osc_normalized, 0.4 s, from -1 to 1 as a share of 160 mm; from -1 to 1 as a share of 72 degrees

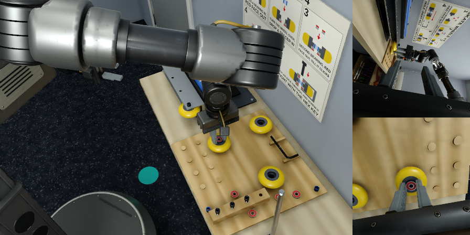R 370 -440 786, 0 0 -100, -79 61 0, 21. L 409 -39 882, 13 -99 0, 0 0 100, 46. Camera -185 -747 1605, 52 43 -74, 51 -85 -13

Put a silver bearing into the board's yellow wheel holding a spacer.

[0.002, -0.004, -0.006, 0.000, 0.000, 0.000, 0.35, 0.000, 0.000, 0.000, 0.000, 0.000, 0.000, 0.17]
